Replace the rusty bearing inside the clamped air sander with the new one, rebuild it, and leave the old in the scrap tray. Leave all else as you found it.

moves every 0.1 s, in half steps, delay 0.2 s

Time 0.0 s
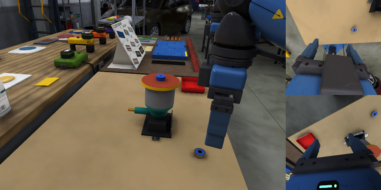C526 R562551421500600500462500408094e625517378 L535557329500600500539500592094e592520276

hold
B502499500
B507495500
B514489500
B520484500
B525481500
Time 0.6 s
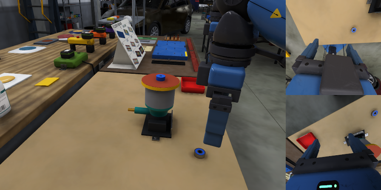C526 R562550423500600500462500408094e624517379 L534557330500600500539500592094e591520278

B529478500
B532476500
B532476500
B531477500
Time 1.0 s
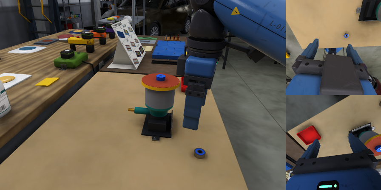C526 R554551436500600500462500408094e617517391 L527557344500600500539500592094e584520289

B528478500
B525481500
B520485500
B514489500
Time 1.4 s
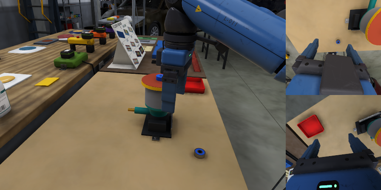C526 R545551451500600500462500408094e608517406 L518557359500600500539500592094e575520304

B508494500
hold
hold
hold
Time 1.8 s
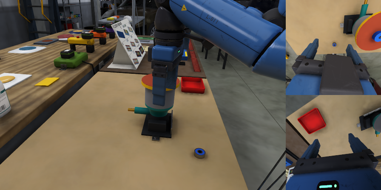C526 R541551458500600500462500408094e604517413 L514557365500600500539500592094e571520312

R501498498
hold
hold
hold
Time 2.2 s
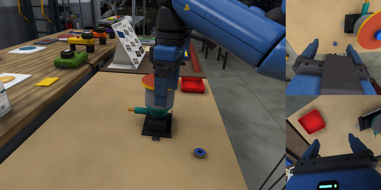C526 R542551456500600500462500408094e604517413 L515557364500600500539500592094e571520312

hold
hold
R493498481502508501496 L504500498508498499497
R483498464502516504488 L504504501521494497490
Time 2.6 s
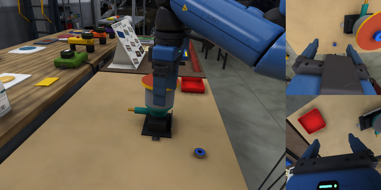C526 R542551457500600500462500408094e604517413 L514557365500600500539500592094e571520312

R473498443502526504500 L506510502534490497500
R463500424500536503487 L509510502545486496482
R457498411499542502500 L510508501551486496500
R459498407497544500490 L510508501552486494474
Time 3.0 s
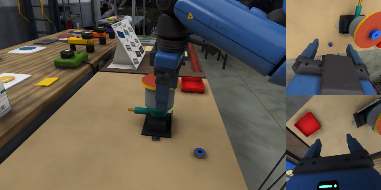C526 R537551447498600501447500415075e604518410 L516559365501598519533481592094e574521307

R459498407497544500500 L510508501553484493500
R457500408498544499491 L509506502554484496485
R456498410498544499500 L509504502554484496500
R456498410497544497492 L509504502554484496492
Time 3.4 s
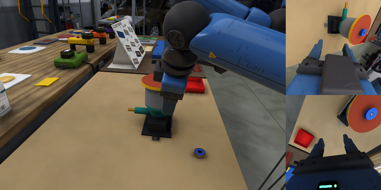C526 R527551426498600501422500437055e601518405 L518560365501582557521444580061e586523297

R459498412498542499500 L508504499552484494500
R462498421500536500496 L507502498553484493492
R471500441499528502500 L506500500555486494500
R481498463497518500500 L507498501554486496492
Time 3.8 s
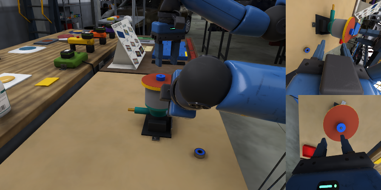C526 R518550407500600501406501465041e594516400 L520561365495553585510416553046e598522293

R493498484497510500500 L506494502554484496500
R498500496 L502494507551484496500
L498498524539488497500
L495502543524494497500
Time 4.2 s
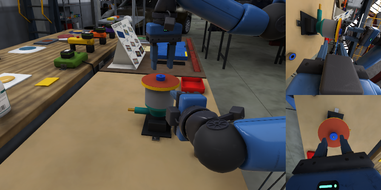C526 R515550399500600500403500477041e591514397 L521561365485515598502401516036e602521293

L495504546510498498500
L494500537503500500497
L496498520
hold
